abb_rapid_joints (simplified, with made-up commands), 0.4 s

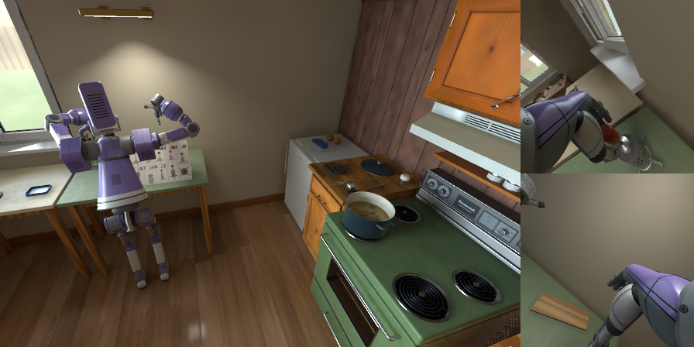R joints 145 87 -63 132 95 -96 45, 359 -307 383, 17 0 -98, 98 0 17, 96, tips 15 -12 123, 21 106 124, 4 106 125, -13 107 122. L joints 140 27 -115 83 84 -104 128, 576 213 215, 0 0 -100, -16 -99 0, 43, tips 15 -18 124, 24 -76 125, 6 -75 125, -10 -40 66. Torso joints 426. Base. Camera -1569 -266 1039, 77 -35 -53, -41 -91 2
T_ROB_R: MoveAbsJ [144.8,87.3,-63.4,132.0,94.9,-96.4,44.6], v10, fine, tool0;
T_ROB_R: g_MoveTo 96.0;
T_ROB_R: Set_thumb [14.9,-12.0,123.1];
T_ROB_R: Set_index [21.1,105.6,124.2];
T_ROB_R: Set_middle [4.0,106.3,125.3];
T_ROB_R: Set_ring [-12.5,106.7,121.6];
T_ROB_L: MoveAbsJ [140.4,27.1,-114.6,82.7,84.4,-104.2,128.4], v10, fine, tool0;
T_ROB_L: g_MoveTo 42.6;
T_ROB_L: Set_thumb [14.7,-18.0,124.2];
T_ROB_L: Set_index [23.5,-75.7,125.2];
T_ROB_L: Set_middle [5.9,-75.4,124.8];
T_ROB_L: Set_ring [-9.9,-40.3,65.6];
Set_torso [426.0];
Set_base [0.0,0.0,0.0];

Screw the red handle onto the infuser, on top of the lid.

T_ROB_L: MoveAbsJ [140.5,27.1,-114.6,82.8,84.4,-104.2,128.4], v10, fine, tool0;
T_ROB_L: g_MoveTo 33.5;
T_ROB_L: Set_thumb [14.7,-23.0,124.2];
T_ROB_L: Set_index [23.5,-71.7,125.2];
T_ROB_L: Set_middle [5.9,-71.4,124.8];
T_ROB_L: Set_ring [-9.9,-40.1,65.2];
